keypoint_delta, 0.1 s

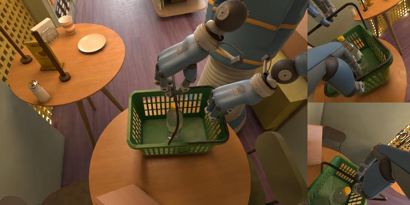R 43 583 446, 0 100 1, -100 0 -4, 11, tips 27 54 198, 37 91 200, 7 91 200, -22 92 194. L 255 764 454, 0 100 0, 100 0 3, 20, tips 26 -50 199, 37 -96 199, 7 -96 200, -22 -94 194. Camera 994, -5 83 56, 100 7 0

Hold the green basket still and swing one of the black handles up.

R501500500528500500472500498t500486500i500522500m500517499r500518500 L500500500511500500489499499t500504499i500494500m500493500r500491500
